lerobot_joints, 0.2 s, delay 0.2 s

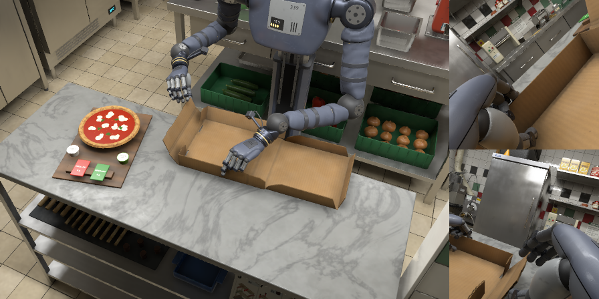R joints -36 13 26 128 96 -40 -50, 375 -258 111, 55 52 -65, 74 6 67, 46, tips 12 15 125, 21 76 125, 4 76 125, -12 77 122, -27 79 110. L joints 15 13 -41 98 -4 -36 26, 564 -12 25, 46 -23 -86, -77 39 -51, 18, tips 15 -29 123, 14 -79 126, 6 -44 73, -10 -41 65, -21 -40 59. Torso joints 769. Base. Camera 1467 342 1149, -64 -26 -72, -39 92 1
{"right_j1.pos": -36.3, "right_j2.pos": 13.5, "right_j3.pos": 25.8, "right_j4.pos": 127.9, "right_j5.pos": 96.3, "right_j6.pos": -40.3, "right_j7.pos": -50.2, "right_grip.pos": 48, "right_thumb_x.pos": 12.5, "right_thumb_y.pos": 15.0, "right_thumb_z.pos": 124.5, "right_index_x.pos": 20.7, "right_index_y.pos": 75.8, "right_index_z.pos": 125.4, "right_middle_x.pos": 3.7, "right_middle_y.pos": 75.8, "right_middle_z.pos": 125.1, "right_ring_x.pos": -12.4, "right_ring_y.pos": 76.7, "right_ring_z.pos": 121.7, "right_little_x.pos": -27.5, "right_little_y.pos": 78.9, "right_little_z.pos": 109.5, "left_j1.pos": 15.4, "left_j2.pos": 13.4, "left_j3.pos": -40.8, "left_j4.pos": 97.8, "left_j5.pos": -3.9, "left_j6.pos": -36.1, "left_j7.pos": 25.9, "left_grip.pos": 18, "left_thumb_x.pos": 15.4, "left_thumb_y.pos": -28.9, "left_thumb_z.pos": 122.7, "left_index_x.pos": 14.3, "left_index_y.pos": -79.3, "left_index_z.pos": 125.5, "left_middle_x.pos": 6.4, "left_middle_y.pos": -43.6, "left_middle_z.pos": 72.6, "left_ring_x.pos": -9.6, "left_ring_y.pos": -40.8, "left_ring_z.pos": 64.6, "left_little_x.pos": -20.9, "left_little_y.pos": -39.6, "left_little_z.pos": 58.6, "t1.pos": 768.7, "forward.pos": 0.0, "left.pos": 0.0, "turn_left.pos": 0.0}

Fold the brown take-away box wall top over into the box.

{"right_j1.pos": -36.7, "right_j2.pos": 12.5, "right_j3.pos": 22.0, "right_j4.pos": 129.9, "right_j5.pos": 96.1, "right_j6.pos": -37.9, "right_j7.pos": -45.6, "right_grip.pos": 43, "right_thumb_x.pos": 16.7, "right_thumb_y.pos": 20.7, "right_thumb_z.pos": 123.5, "right_index_x.pos": 20.7, "right_index_y.pos": 75.8, "right_index_z.pos": 125.4, "right_middle_x.pos": 3.7, "right_middle_y.pos": 75.9, "right_middle_z.pos": 125.1, "right_ring_x.pos": -12.4, "right_ring_y.pos": 76.7, "right_ring_z.pos": 121.7, "right_little_x.pos": -27.5, "right_little_y.pos": 78.9, "right_little_z.pos": 109.5, "left_j1.pos": 15.4, "left_j2.pos": 13.1, "left_j3.pos": -40.9, "left_j4.pos": 96.0, "left_j5.pos": -4.2, "left_j6.pos": -35.0, "left_j7.pos": 25.9, "left_grip.pos": 27, "left_thumb_x.pos": 14.7, "left_thumb_y.pos": -19.9, "left_thumb_z.pos": 124.6, "left_index_x.pos": 15.7, "left_index_y.pos": -75.8, "left_index_z.pos": 125.5, "left_middle_x.pos": 6.4, "left_middle_y.pos": -43.0, "left_middle_z.pos": 73.4, "left_ring_x.pos": -9.7, "left_ring_y.pos": -40.7, "left_ring_z.pos": 64.6, "left_little_x.pos": -21.4, "left_little_y.pos": -39.6, "left_little_z.pos": 57.9, "t1.pos": 768.4, "forward.pos": 0.0, "left.pos": 0.0, "turn_left.pos": 0.0}
